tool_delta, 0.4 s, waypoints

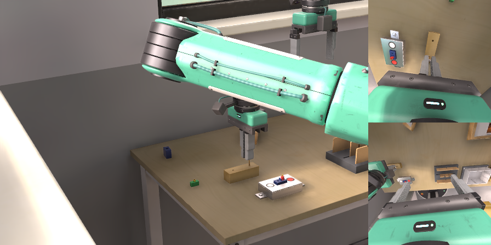R 317 321 1309, 0 100 0, 85 0 53, 110. L 135 535 1208, 0 100 -1, -46 1 89, 7. Camera 597, -2 34 94, 100 5 0

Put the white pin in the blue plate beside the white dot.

R500499500500500500500 L497454474500501500498
